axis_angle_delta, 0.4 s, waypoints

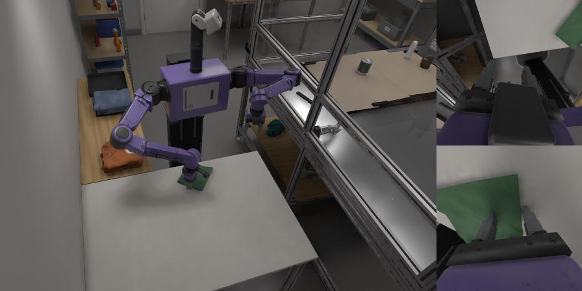R 390 -144 14, -5 4 -100, 73 -69 -6, 55. L 351 205 250, 0 0 -100, -43 -90 0, 59. Base. Camera 1357 -528 1329, -63 34 -70, 41 91 7

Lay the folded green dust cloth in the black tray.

right position: -0.3 0.2 -0.3; rotation: 0.98 -0.22 0.01 0.5; gripper: 4.5
left position: 0.0 0.0 0.0
base: 0.0 0.0 0.0
